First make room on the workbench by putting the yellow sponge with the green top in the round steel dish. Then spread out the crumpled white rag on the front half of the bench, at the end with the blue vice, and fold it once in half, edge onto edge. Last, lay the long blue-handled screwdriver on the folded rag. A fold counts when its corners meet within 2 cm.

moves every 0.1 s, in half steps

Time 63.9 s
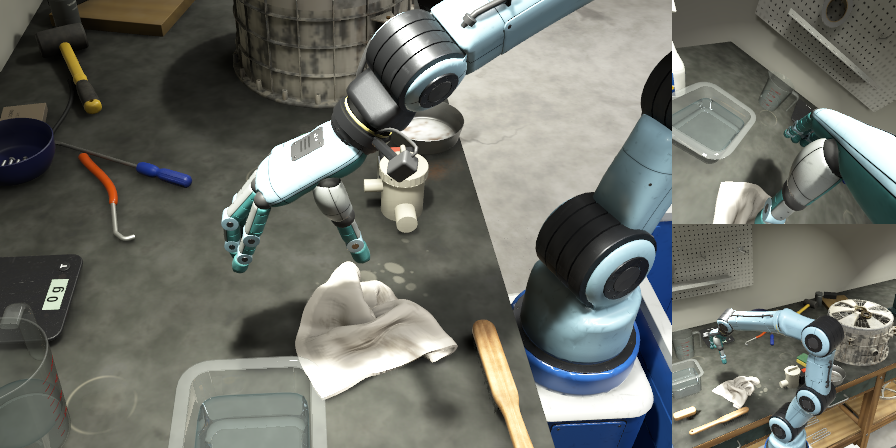C541 R488644409500600500400500495114t518487647i525624648m505625649r485625645l467623622e614563458

hold
R501500516500504500500t500503501i500496501m500496500r500496500l500497501
R501502540500512500500t500507501i500493501m500493500r500493500l500495503
R502504574500524500500t500510501i500490501m500490500r500490500l500493504
R504506604500534500500t500511500i500490500m500489500r500490500l500494503
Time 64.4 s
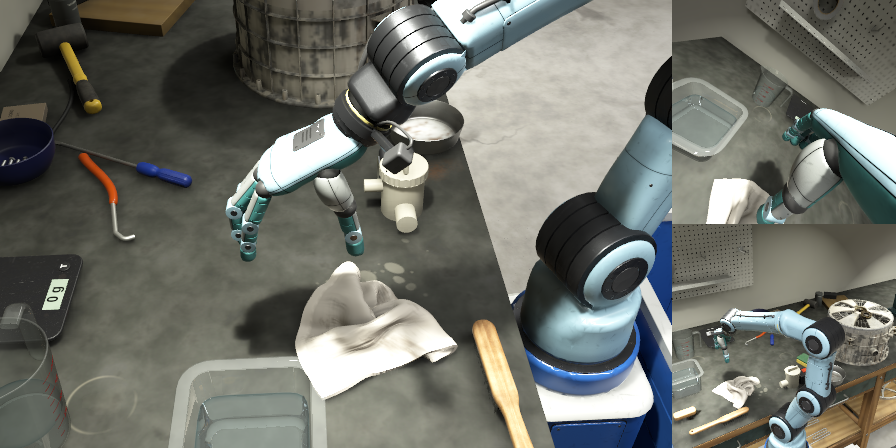C541 R488644415500600500400500502102t518496648i525615650m505616649r485616645l466617626e616563458

R506508627500540500500t500511500i500490500m500489500r500489500l501494503
R507508639502544501500t500503501i500499500m500499500r500495500l500496502
R506508645502546501500t500517501i500492501m500495500r500495500l500496502
R507508647503548499500t500502500i500499500m500498500r500499500
R506510649503548499500t500499499i500499499m500495500r500498500
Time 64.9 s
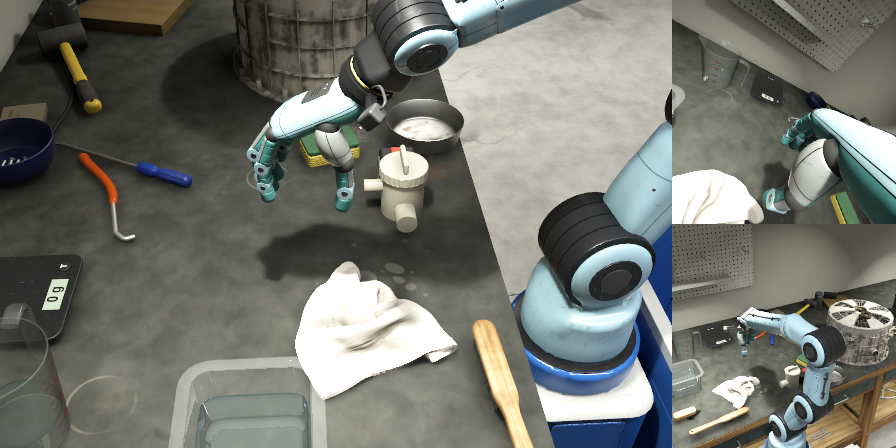C541 R489646441500600499405500531079t518510649i525606650m505607649r485608645l467608629e624565453

R506510649503548499500t500495499i500501499r500499500
R506508649503548499500t500506500i500498500m500497500
R506508649503548499500t501522499i500490501m500494500r500499500
R506508649504546500500t500499500i500500499m500500499
R506510649504546500500i500502499m500502500
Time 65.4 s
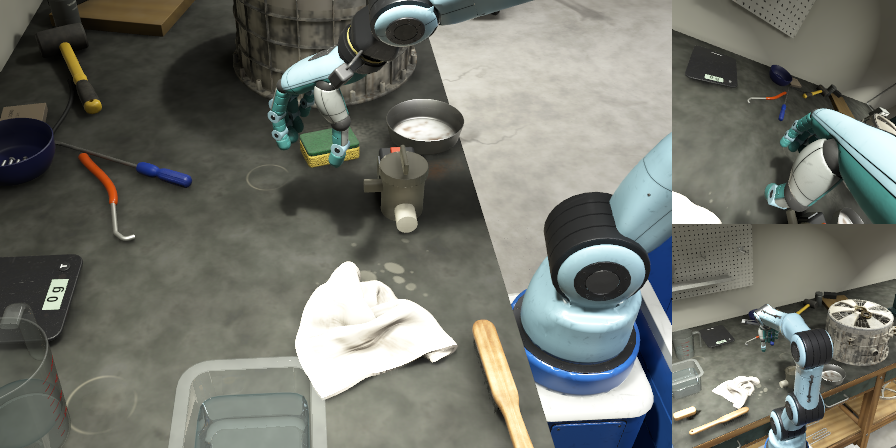C541 R490647470500600499419501559070t518515649i525602649m505603649r485606645l467608629e623564443

R506514649504548500500
R507520647502548501500
R505528647502548501500
R507538643503546499500
R506550640503544499500
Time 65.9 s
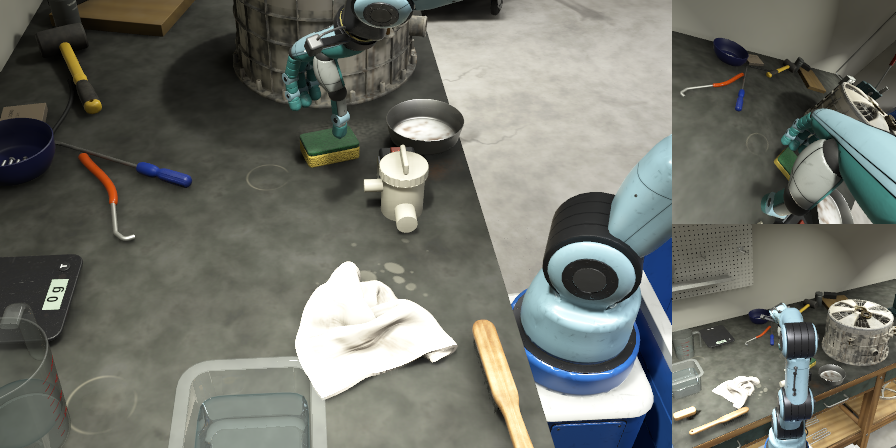C541 R491652498500600499441501581082t518506648i525605649m505606649r485606645l467608629e611563438

R506558636503542499500
R504566631503540499500
R504568622504538500500
R504564604503534499500
R503552581503528499500
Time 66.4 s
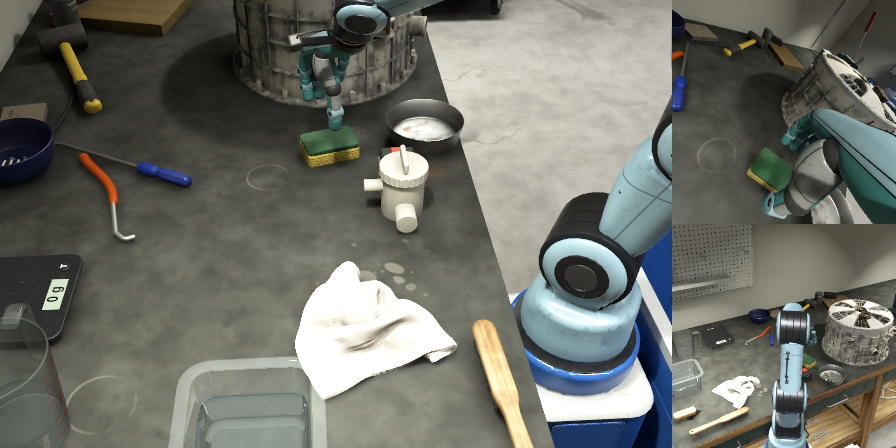C541 R492664521500600499463501593082t518506648i525605649m505606649r485606645l467608629e594562443

R502536556503518499500
R501522534
hold
R501502507502502501500
hold
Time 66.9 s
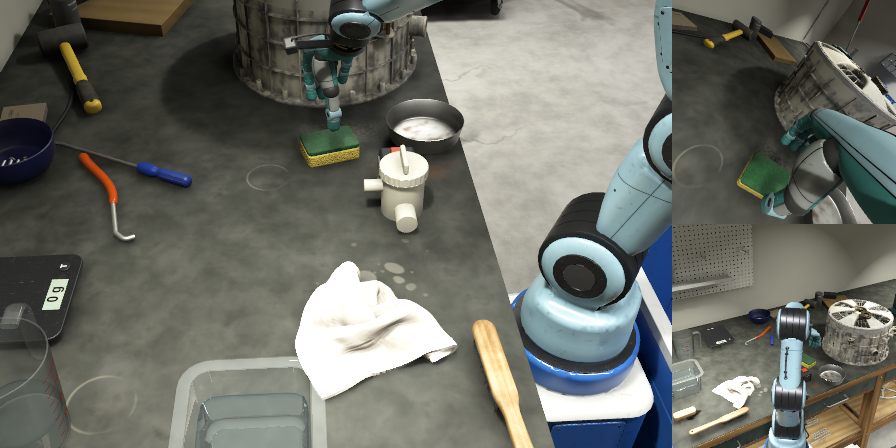C541 R493668527500600500469500595082t518506648i525605649m505606649r485606645l467608629e588562447

R500500500
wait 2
R500504500
R501524498
R501548498
R501570498500498500500
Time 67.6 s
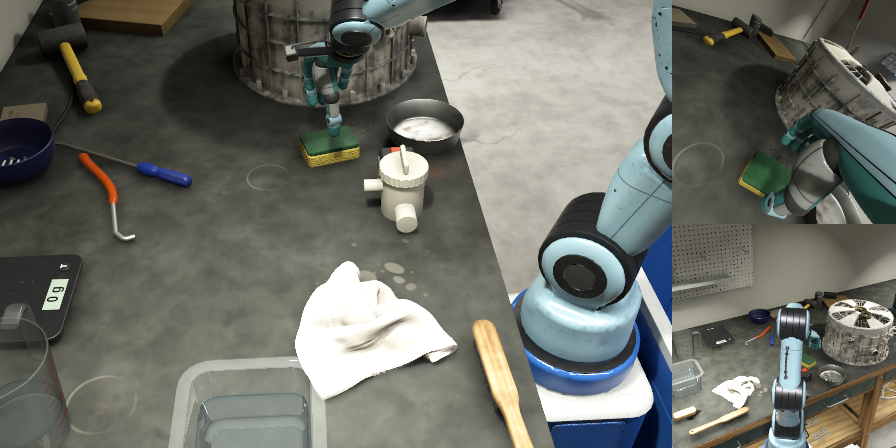C541 R493672527500600500469500595082t518506648i525605649m505606649r485606645l467608629e588563447

R499578497
R501578498
R499570497
R501548498
hold
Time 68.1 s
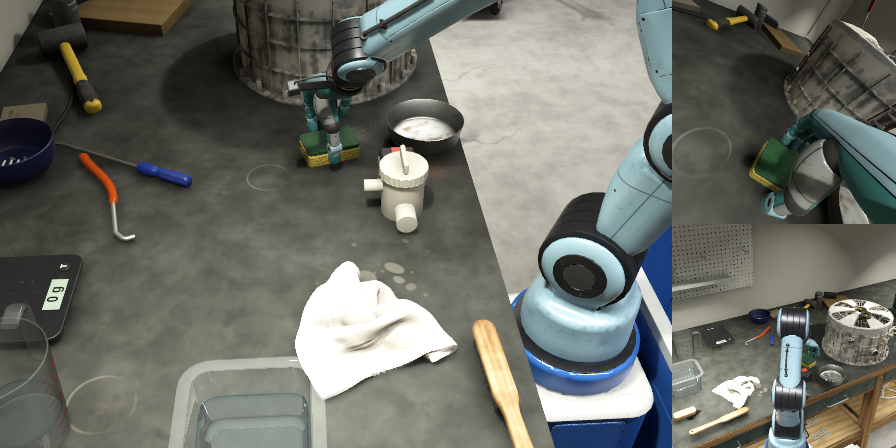C541 R493685526500600500468500595082t518506648i525605649m505606649r485606645l467608629e582566451

hold
R500502500
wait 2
Rt500501500i500495501m500497500r500497500l500495501
Rt500505500i500492501m500493500r500493500l500491501
Rt500508499i500489500m500490500r500490500l500489500
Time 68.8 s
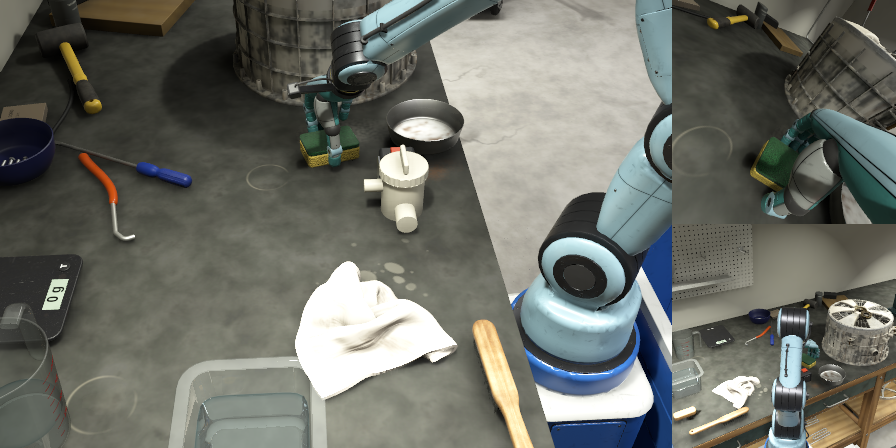C541 R493686526500600500468500595077t518507648i525601650m505603649r485603645l467603630e582566451

Rt500510500i500490500m500489500r500489500l500490500
Rt500510500i500496500m500495500r500495500l500497500
Rt500504500i500496500m500495500r500495500l500497500
Rt500503500i500496500m500496500r500496500
Rt500504500
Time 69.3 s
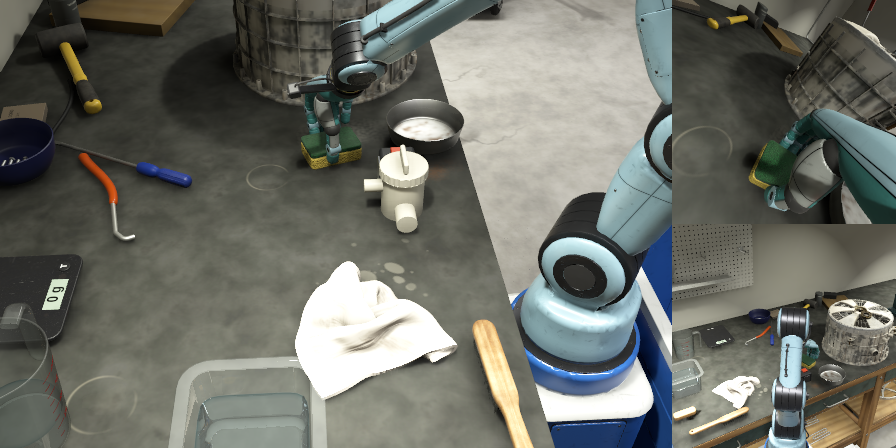C541 R493686526500600500468500595058t518516648i525592650m505593649r485593645l467593630e582566451

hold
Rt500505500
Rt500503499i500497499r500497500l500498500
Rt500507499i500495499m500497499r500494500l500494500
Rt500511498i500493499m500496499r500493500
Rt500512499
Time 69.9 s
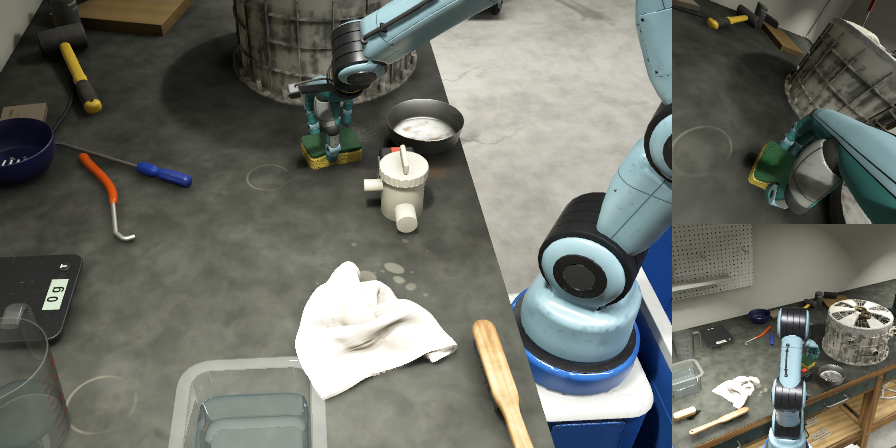C541 R493686526500600500468500595050t518520648i525588649m505589649r485587645l467587630e582566451

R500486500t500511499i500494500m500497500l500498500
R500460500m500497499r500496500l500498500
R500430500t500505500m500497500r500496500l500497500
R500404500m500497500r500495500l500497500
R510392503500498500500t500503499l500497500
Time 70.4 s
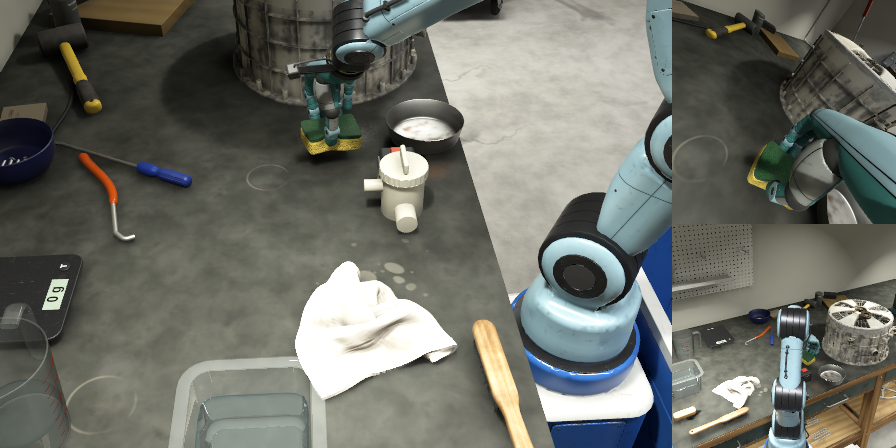C541 R493675526500600500468500595046t519522648i525585649m505587649r485583645l467584630e585564449

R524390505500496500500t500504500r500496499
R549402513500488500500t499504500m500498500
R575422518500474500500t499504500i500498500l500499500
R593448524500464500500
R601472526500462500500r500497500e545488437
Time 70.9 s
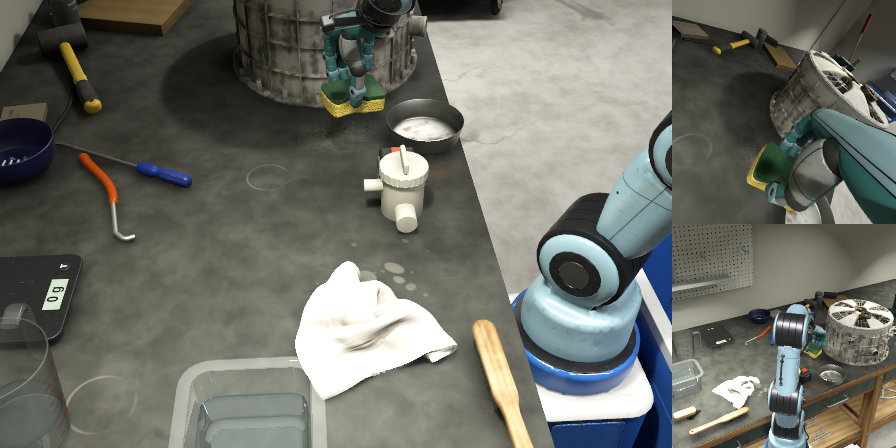C541 R504659529500600500456500590048t519520649i525585650m505586649r485581645l467582630e597561439

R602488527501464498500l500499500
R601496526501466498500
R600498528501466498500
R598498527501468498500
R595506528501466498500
